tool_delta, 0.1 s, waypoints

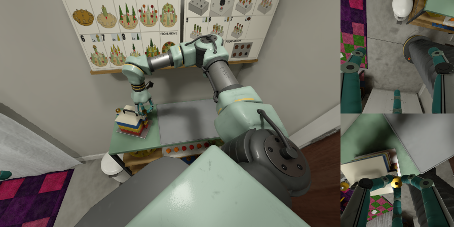R -138 451 422, 0 100 0, 55 0 -84, 21, tips 0 -19 146, 15 9 146, -16 9 145. L -440 292 6, 0 100 0, 64 0 77, 142, tips 0 82 147, 71 -41 147, -71 -41 147. Base. Head -39 48. Camera 628, 0 75 67, 100 0 0

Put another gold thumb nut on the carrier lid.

R491494500500500485486t500507497i491495496m508494496 L500500500 B500500500 E502500
